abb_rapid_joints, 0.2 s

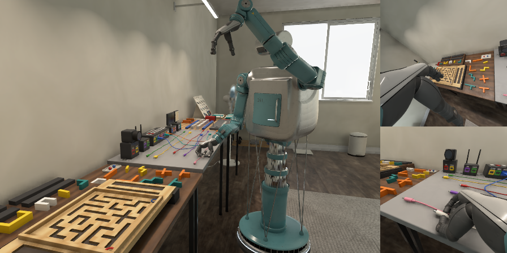R joints 3 13 -29 102 -28 -56 104, 480 -147 -2, 48 41 -78, 66 -76 1, 0, tips 18 39 104, 19 61 105, 6 43 71. L joints 111 6 -42 63 47 -115 37, 559 99 567, 0 0 -100, -100 0 0, 96, tips 15 12 123, 21 -106 124, 4 -106 125. Torso joints 349. Base. Camera 1324 969 436, -55 -82 -18, -83 56 0
T_ROB_R: MoveAbsJ [3.0,12.9,-29.1,102.0,-27.8,-55.5,104.3], vmax, fine, tool0;
T_ROB_R: g_MoveTo 0.0;
T_ROB_R: Set_thumb [18.2,38.7,103.8];
T_ROB_R: Set_index [18.9,61.0,105.1];
T_ROB_R: Set_middle [6.1,43.4,71.2];
T_ROB_L: MoveAbsJ [110.8,6.4,-42.3,63.3,46.6,-115.2,37.3], vmax, fine, tool0;
T_ROB_L: g_MoveTo 96.0;
T_ROB_L: Set_thumb [15.2,12.0,123.1];
T_ROB_L: Set_index [21.2,-105.7,124.2];
T_ROB_L: Set_middle [4.1,-106.2,125.3];
Set_torso [349.4];
Set_base [0.0,0.0,0.0];

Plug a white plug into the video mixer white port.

T_ROB_R: MoveAbsJ [2.9,12.9,-29.1,101.7,-27.7,-55.5,104.3], vmax, fine, tool0;
T_ROB_R: Set_thumb [20.2,54.7,94.8];
T_ROB_R: Set_index [21.5,45.4,97.2];
T_ROB_R: Set_middle [6.1,43.4,68.2];
T_ROB_L: MoveAbsJ [110.8,6.4,-42.3,63.2,46.6,-115.1,37.2], vmax, fine, tool0;
Set_base [0.2,0.0,0.0];
